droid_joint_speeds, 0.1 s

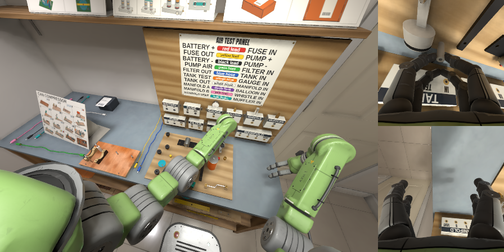R joints 25 -20 73 71 107 163 -13, 447 -370 149, 11 -5 -99, -8 99 -6, 126, tips 18 -74 147, 18 74 147, -18 74 147, -18 -74 147. L joints -28 24 37 37 12 -99 -11, 656 -23 62, 38 14 -91, -35 94 0, 11, tips 18 12 146, 18 -15 146, -18 -6 146, -18 5 146. Torso joints 758. Base. Camera 111 16 744, 65 15 -74, 23 -97 0

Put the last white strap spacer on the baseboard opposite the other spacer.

[0.00, 0.00, 0.00, 0.00, 0.00, 0.00, 0.00, 0.00, 0.000, 0.000, 0.000, 0.000, 0.000, 0.000, 0.000, 0.000, 0.000, 0.000, 0.000, 0.000, 0.00, 0.00, 0.00, 0.00, 0.00, 0.00, 0.00, 1.00, 0.000, 0.000, 0.000, 0.000, 0.000, 0.000, 0.000, 0.000, 0.000, 0.000, 0.000, 0.000, 0.000, 0.000, 0.000, 0.00]
